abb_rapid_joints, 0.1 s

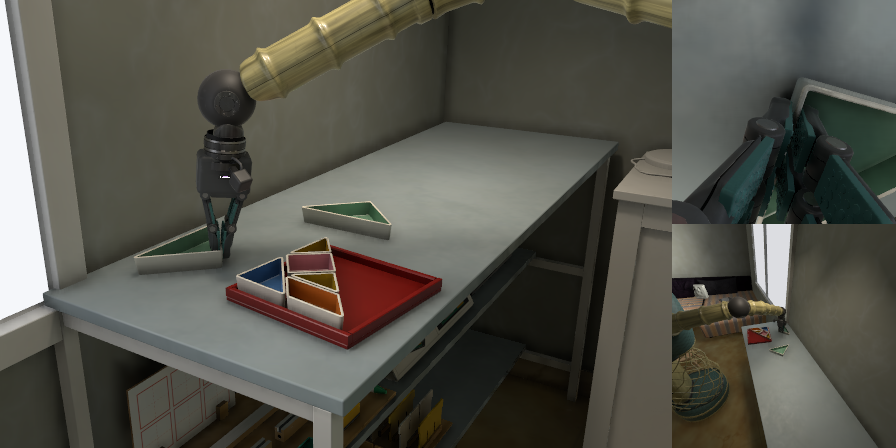R joints 107 17 46 69 -58 -57 -95, 942 -93 27, 8 6 -100, 73 67 10, 3. Torso joints 614. Base. Camera 266 721 436, 47 -82 -34, -87 -50 0
MoveAbsJ [106.8,16.8,46.2,69.1,-58.0,-56.7,-94.5], vmax, fine, tool0;
g_MoveTo 3.4;
Set_torso [613.7];
Set_base [0.0,0.0,0.0];

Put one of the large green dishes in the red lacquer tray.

MoveAbsJ [107.5,17.0,46.3,69.3,-57.7,-57.2,-94.6], vmax, fine, tool0;
g_MoveTo 0.0;
